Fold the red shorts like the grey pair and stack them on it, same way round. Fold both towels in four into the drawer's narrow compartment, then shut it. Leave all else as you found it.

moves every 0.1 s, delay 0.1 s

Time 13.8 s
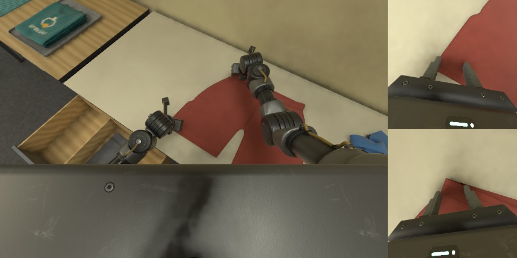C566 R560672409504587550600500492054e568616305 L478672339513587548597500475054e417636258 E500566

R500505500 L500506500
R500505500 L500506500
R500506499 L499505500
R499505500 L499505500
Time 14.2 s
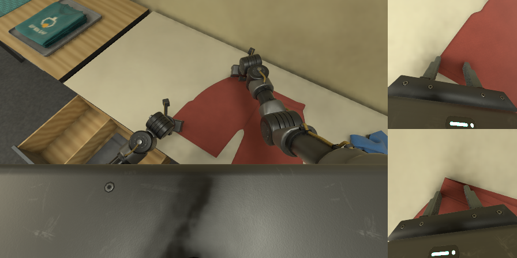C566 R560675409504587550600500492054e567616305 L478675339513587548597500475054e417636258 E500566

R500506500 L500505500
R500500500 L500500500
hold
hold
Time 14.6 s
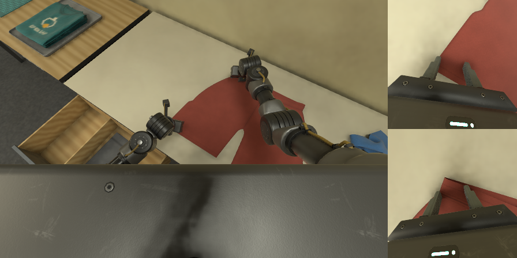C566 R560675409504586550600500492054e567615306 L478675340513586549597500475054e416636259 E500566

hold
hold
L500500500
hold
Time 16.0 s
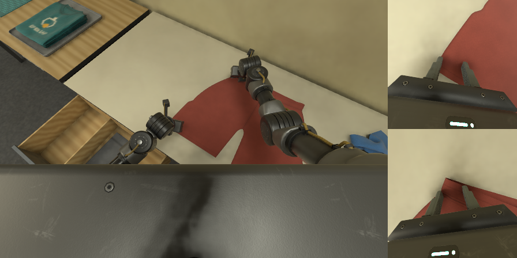C566 R560675409504586551600500492047e567616306 L478675340513586548597499475046e417636258 E500566

hold
R500504500499500500493 L500503500499500501492
hold
R500504500500500500493 L500503500499501500494
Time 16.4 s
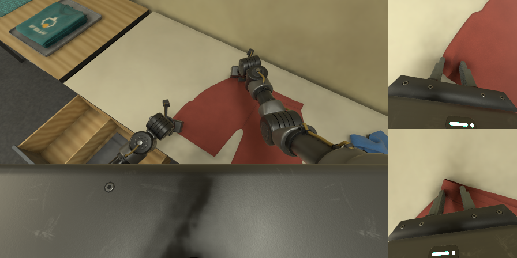C566 R560675409504586550600500492035e567615306 L478675340513586549597500475035e416636259 E500566

hold
R501504500499501500494 L499504500500500500493
hold
R501504500499500500493 L499503500499500501494
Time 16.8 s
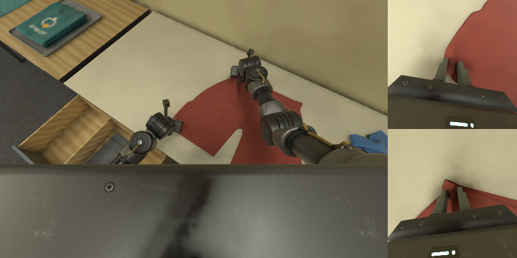C566 R560675409504586551600499492024e567616306 L478675340514586549597499475023e417637258 E500566

hold
R501504500500500500493 L499504500499500501493
hold
R501504500499500500495 L499503500500500500494
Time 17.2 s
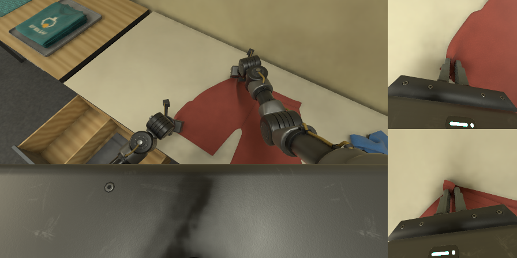C566 R560675409504586550600500492012e567616306 L478675340513586549597499475013e417636258 E500566

hold
L499503500499500501495
R501504500500501500500 L499504500499500501495
hold
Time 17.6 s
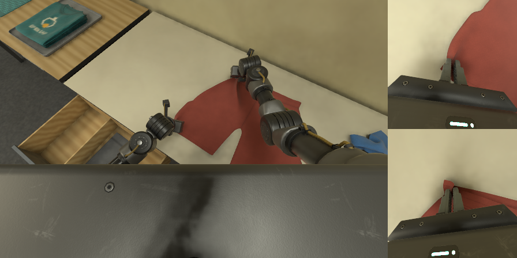C566 R560675409504586550600500493006e567616306 L478675340513586549597499475008e416636258 E500566

L499503500
hold
hold
L499504500
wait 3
L499503501
hold
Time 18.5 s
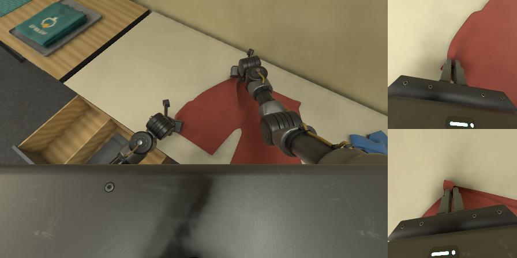C566 R560675409504586551600500492006e567616306 L478675340513586549597499475008e416636258 E500566

L499504500
hold
hold
hold
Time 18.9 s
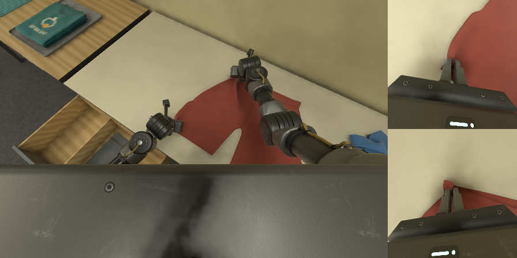C566 R560675409504586550600500492006e567616306 L478675340513586549597499475008e416636258 E500566

L499503500
hold
L499504500
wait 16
R501505501 L499503500
hold
R501504500 L499504501
hold
hold
L499504500
hold
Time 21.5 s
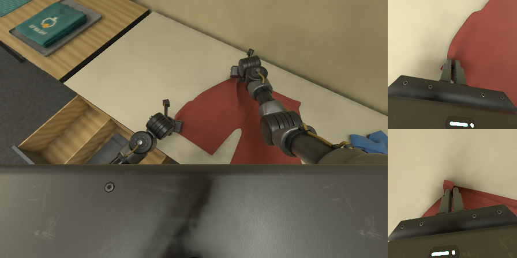C566 R560675409504586551600500492006e567616306 L478675340513586549597499475008e416636258 E500566

hold
L499503500
hold
hold
L499504500
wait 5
L499503500
hold
L499504500
hold
hold
R502501500500500500500 L501497499
R503496499 L502490498
R504492498501500500500 L505483497
R505488498502500500500 L507479496500500499500
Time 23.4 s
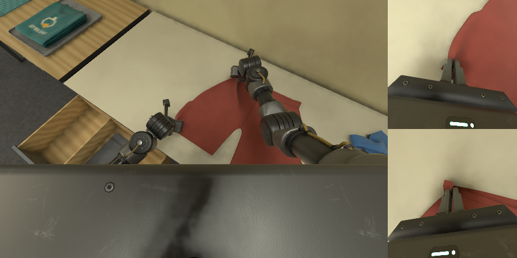C566 R560675409504586550600500492006e568616305 L479674339513586549597500475004e416636258 E500566

R506487497503500500500 L509477494
R507485497503500500500 L510478493
R507487495503500500500 L511478492500501499490
R508487495 L513479492500501498500
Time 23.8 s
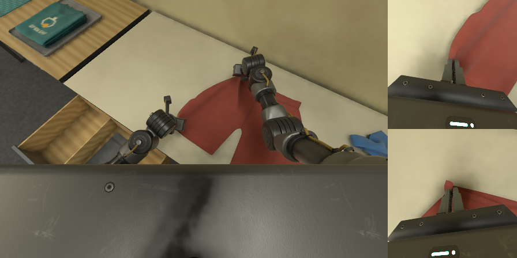C566 R562670408504585553600500492006e569619301 L482665337514586549597499475004e417636261 E500566

R509487494503500500500 L516480490
R510487494503500499500 L518480489500500498500
R511489493503500499500 L519481487499501498500
R511489493 L520482486499501497500
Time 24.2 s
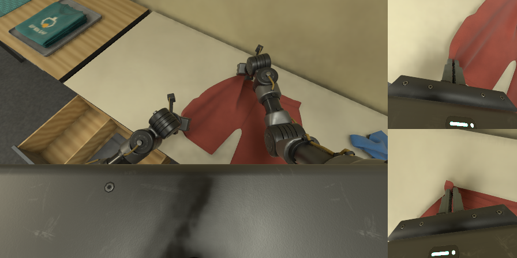C566 R565665405504583556600500492006e572622297 L487657333516586549597497474004e417635266 E500566

R512489491502500500500 L521483486
R512490492503500500500 L521485486500501498500
R512493491 L521488486499501498500
R512493492502500500500 L521490486
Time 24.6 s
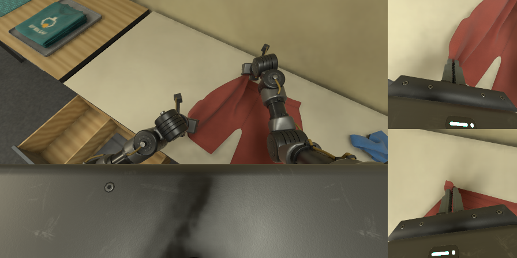C566 R570660402504581559600500492005e574624293 L495651328519585549596494473004e421634270 E500566

R510494492502500500500 L520491488
R509495494 L517494489500500499500
R505498496 L511497493
hold
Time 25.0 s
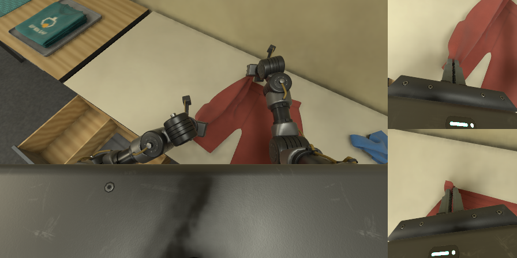C566 R574658399504579561600500492005e575627289 L503647323520585548596492473004e425633275 E500566

R500500500
hold
hold
hold
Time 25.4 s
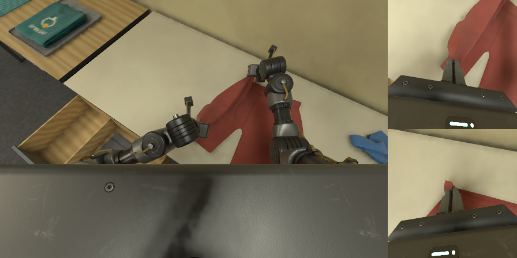C566 R574658399504579561600500492005e576627289 L504647323521585548596492473004e426633275 E500566

R498500501 L498500500 B500500499
R497500503 L498499501 B499500496
R495500504500499500500 L497499502 B498500493
R495500505 L498500503500499500500 B496500489
R493499507501498500500 L496500504 B496500487
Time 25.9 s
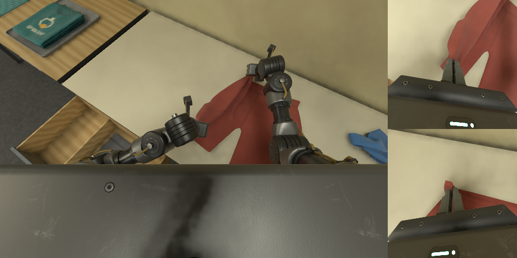C566 R573658400504580560600500493005e575626290 L503647323521585548596491473004e425633274 E500566

R490499510 L494500505500498500500 B495500484
R485500512500497500500 L492500505500497500500 B494500482
R481500514500497500500 L490500507500497500500 B493500480
R479499514500496500500 L488499507500497500500 B493500479
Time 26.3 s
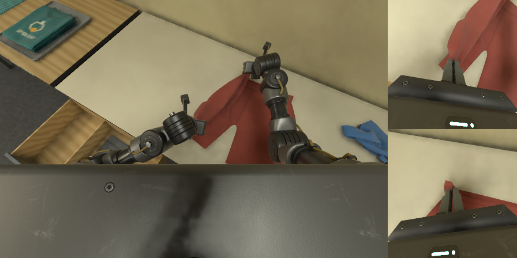C566 R569658404502579561600500496005e574624294 L501647325519585548597492476004e424633274 E500566

R476499515500496500500 L487500506500496499500 B493500478
R473500516500496500500 L485500507500495500500 B493500476
R472500517500496500500 L484500508500495500500 B493500475
R470499518500496500500 L483500508500496500500 B492500475
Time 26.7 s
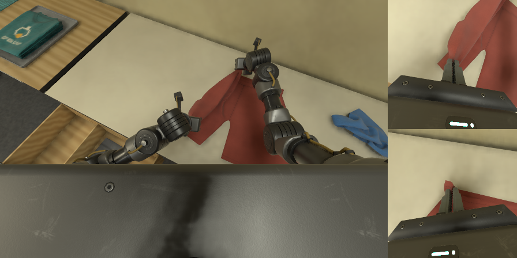C566 R559658410499579561600500501005e570621300 L496647328517585549598491481004e421633273 E500566

R469499517500495500500 L483500507500496500500 B492500476
R468499516501495500500 L482499506500495500500 B492500477
R468499515500495500500 L482499504500495500500 B493500478
R468500514500495500500 L482500505500495500500 B493500479
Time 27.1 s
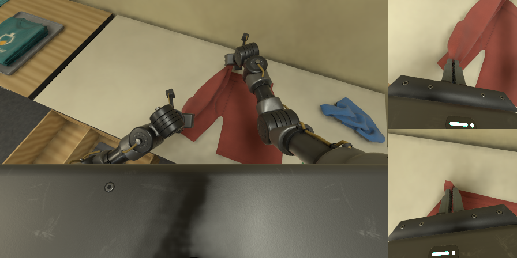C566 R547658417495579561600500507005e564615307 L489647331514585550599491487004e418633272 E500566

R469499513500495500500 L483500504500495500500 B494500480
R472500511500496500500 L484500503500496500500 B495500482
R473499510500496500500 L485500502500496500500 B495500484
R475499508500496500500 L487500502500496500500 B496500488
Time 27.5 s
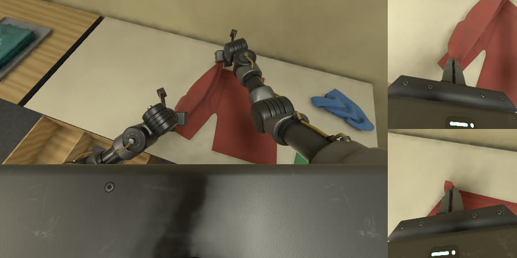C566 R535658422492579560599500513005e558608313 L482647332511585551599491493004e414632271 E500566

R477499506 L488500501 B497500490
R481499505500497500500 L489499500500498500500 B498500494
R484500504 L492500499500498500500 B499500496
R487500502500498500500 L493500499500498500500
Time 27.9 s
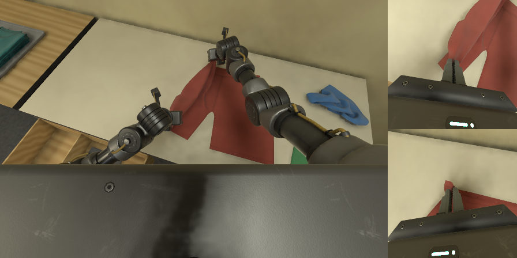C566 R527658424489579560598500518005e553602317 L478647332509585551600491497004e411632270 E500566

R491500501 L495500499500498500500
R494501500500499500500 L496500499
R496499500
hold
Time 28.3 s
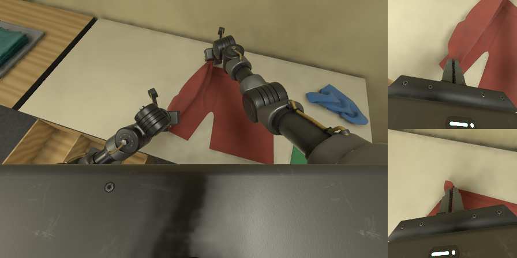C566 R523658424488579560598500519005e551600318 L476647332508585552600491500004e409631270 E500566

R498499500 L500500500
hold
hold
R501500500
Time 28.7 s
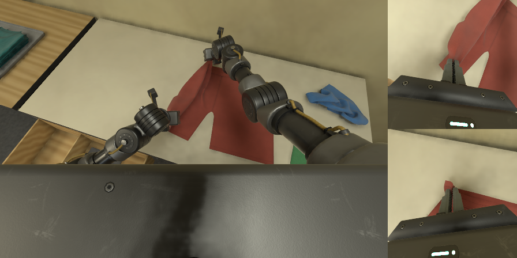C566 R522658424488579560598500519005e550599318 L476647332508585552600491500004e409632270 E500566

R502500500
hold
R501499499 L502499499
R506496497500501500500 L508496497500500499500
R513493495499502500500 L515493495
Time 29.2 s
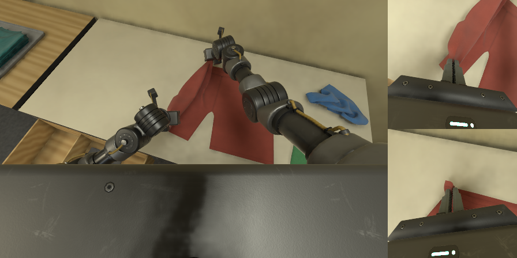C566 R523658424488579560598500519005e550600318 L476647332508585552600491500004e409632270 E500566

R520491493499502500500 L522491493500501498500
R523491493499502500500 L526491493499501498500
R526492492499503500500 L529491491499501497500
R525492492498503500500 L529492491
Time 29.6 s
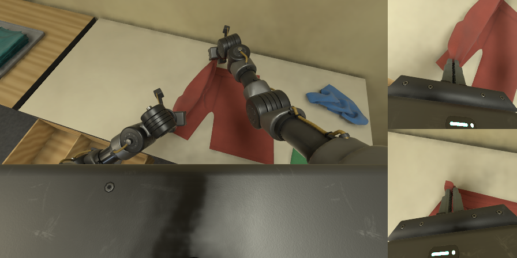C566 R529655422490580559599500517005e555605315 L483644330510585551599489499004e414632273 E500566

R527495491498503499500 L530494490500501497500
R527496491498503499500 L532495490499501497500
R529498490498503499500 L533497490499501496500
R530498491498504500500 L535497490499501497500
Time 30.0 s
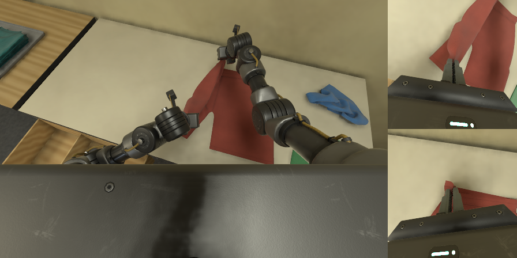C566 R540653419493582557599500513005e560610311 L495642326514585551599485498004e423631278 E500566

R530503490497504500500 L535499490499502497500
R530505491497505500500 L535500490499504498500
R528509491497505500500 L534504490499505498500
R528512491497505500500 L533507490499506499500
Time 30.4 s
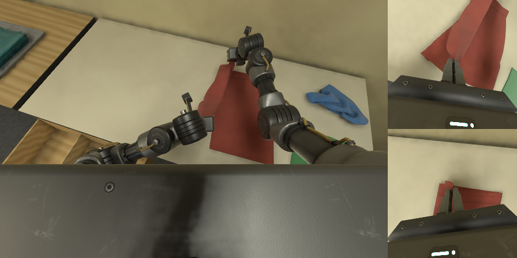C566 R551653415496583555600500507005e565613308 L509641323518585549598482496004e432631281 E500566

R527514492497505500500 L532510490498506499500
R527516492497504500500 L531511491498506499500
R524518492497504499500 L530513491498506499500
R524520493497504499500 L528515492499505499500
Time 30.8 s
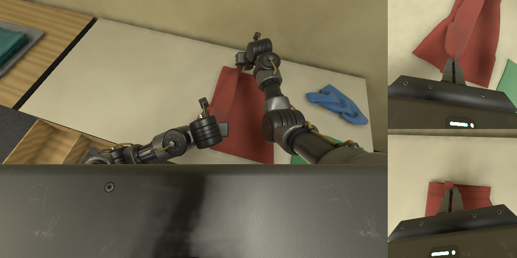C566 R562658412499586552600501501005e569615306 L521645319522586546598481489004e441631280 E500566

R521520494497504500500 L526516492499505499500
R519519494498504500500 L523515494499505499500
R517518495498503500500 L521514494498504499500
R514516496498503499500 L517512495499503499500
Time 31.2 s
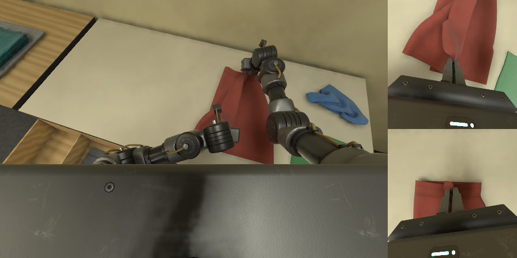C566 R570666409502587548600500496005e572615305 L532651316526586543596480483004e446631279 E500566

R509510498 L510508496
R503504499 L504503499500501499500
hold
hold
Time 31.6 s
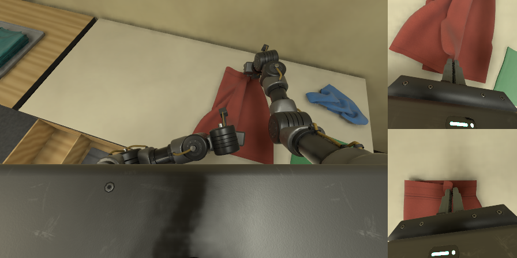C566 R574671408504588547600500493005e573615305 L536654315528587542596479480004e449631279 E500566

hold
hold
hold
R500499500501501505500
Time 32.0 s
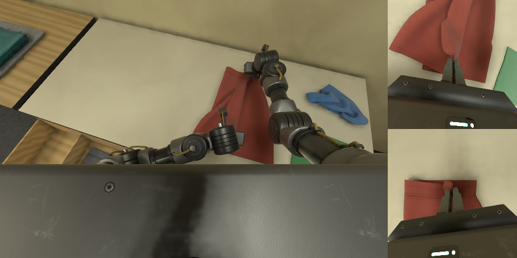C566 R574671408504588547600500493005e573615305 L536654315528587542596479480004e449631278 E500566

R501499499502502510500
R502499499503503514500
R502499499503503515500
R502499499504503517500
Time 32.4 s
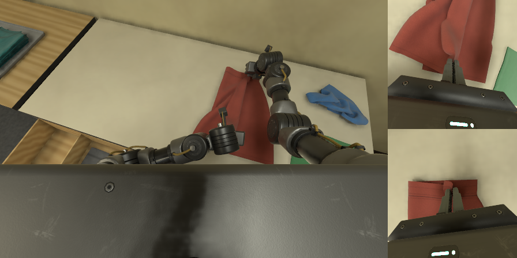C566 R575670408495587549599510491005e573616304 L536654315528587542596479480004e449631278 E500566

R502498499504503518500
R503498499504504519500
R503497500504504520500
R502499499504504520500
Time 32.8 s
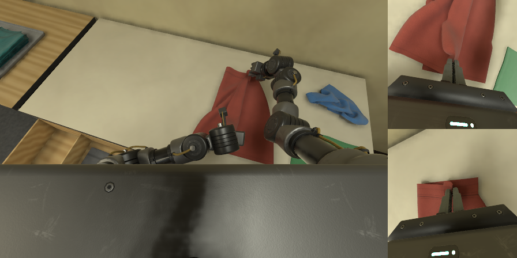C566 R576670408478581554593534488005e571616304 L536654315528587542596479480004e449631278 E500566

R502498500504503519500
R502498499504503518500
R502498499504503517500
R502498499503503515500
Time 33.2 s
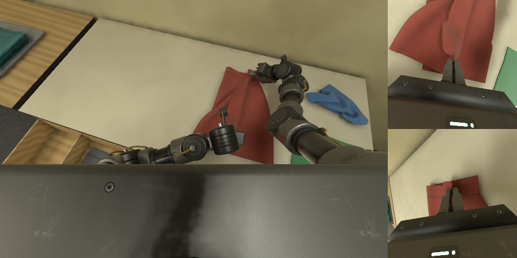C566 R576669407460570559581557486005e573614306 L536654315528587542596479480004e449631278 E500566

R502498500502502512500
R501498500501502507500
R500499500501501503500
hold
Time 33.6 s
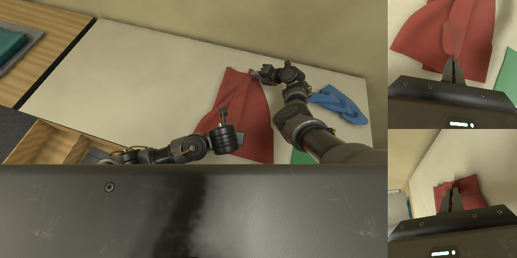C566 R577668407451561563570570486005e577612308 L536654315528587542596479480004e449631278 E500566

hold
hold
R500500500500500500503
R500500500500500500511
hold
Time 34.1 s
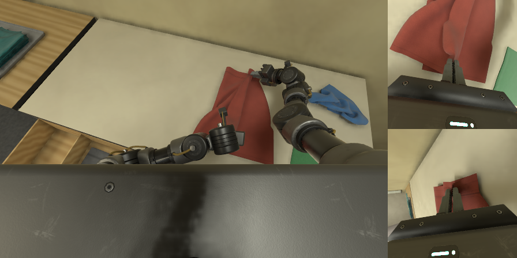C566 R577669407451560563569571486005e577612307 L536654315528587542596479480004e449631278 E500566

R501499500500500500511
R501499499
R502499499500499500509
R502500499
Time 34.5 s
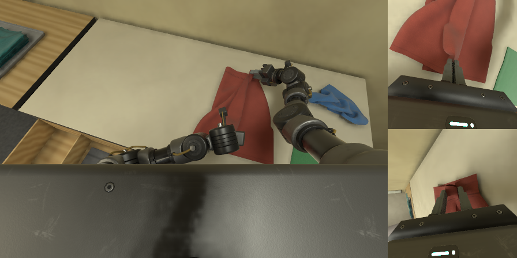C566 R577668407451560563569571486027e578612308 L536654315528587542596479480004e449631278 E500566

R503499499
R505500498
R507499497
R510499496
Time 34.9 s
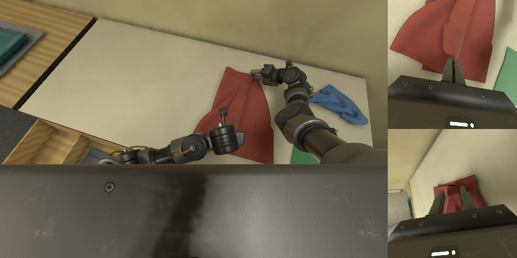C566 R578668407451560563569571486036e579612308 L536654315528587542596479480004e449631278 E500566

R512498495499500500503
R515498494
R517497494
R519497494
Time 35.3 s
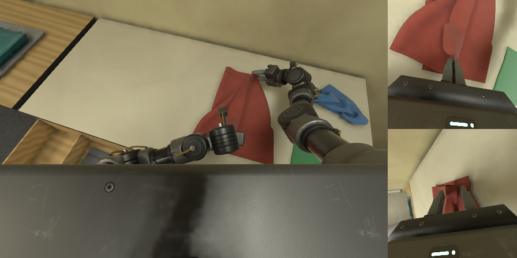C566 R583668405451561562569571486039e582612307 L536654315528587542596479480004e449631278 E500566

R519497493500500499500
R519495492500501495500
R519493490499501491500
R518489488498501489500
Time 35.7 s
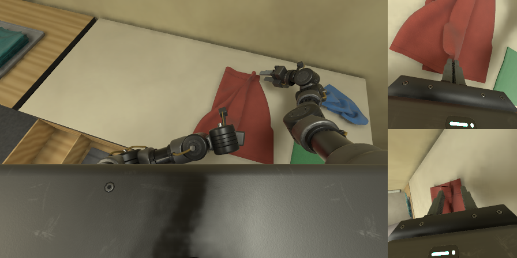C566 R590667402453562562571569485039e585612306 L536654315528587542596479480004e449631278 E500566

R519486485498501488500
R519483483498501489500
R519482481498501489500
R518482482498501490500
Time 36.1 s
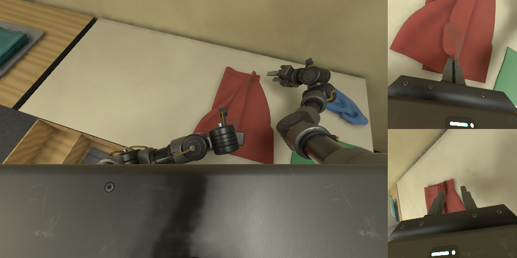C566 R598661397464570561580557483039e581616302 L536654315528587541596479480004e449631278 E500566

R517483482499501491500
R516483483499501492500
R514486485499501493500
R509491491499501495500
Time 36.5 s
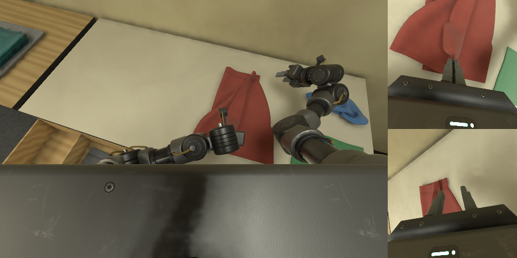C566 R605654390474575561587546480039e578618301 L536654315528587542596479480004e449631278 E500566

hold
hold
hold
hold
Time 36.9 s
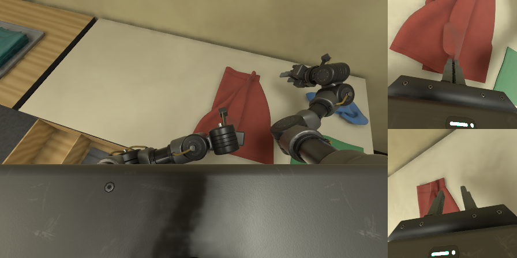C566 R607652387478577560588542479039e577618301 L536654315528587542596479480004e449631278 E500566

R501499499 B500500499
R502499498 L499500500 B500500497
R503500498 L498500500 B500500495
R504500497 L498500500 B500500493
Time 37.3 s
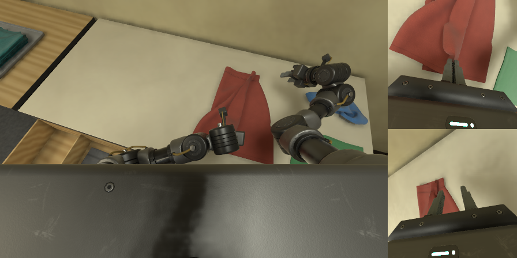C566 R608652387478577560588542479039e577618301 L536654315528587542596479480004e449631278 E500566

R505500497500501500500 L498499501500499500500 B500500491
R505500496 L497499501 B500500490
R505500496 L495500502500498500500 B500500489
R504500497500501500500 L493500502500498500500 B500500487
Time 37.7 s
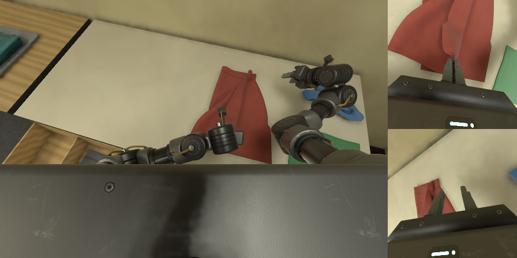C566 R610652386479577560588542478039e577618301 L535654316527587542596479481004e448631278 E500566

R504499498 L493500503500498500500 B500500485
R504500497 L492500503500498500500 B500500484
R504499497 L491500503500497500500 B500500483
R503500497500501500500 L489500503500497500500 B500500482
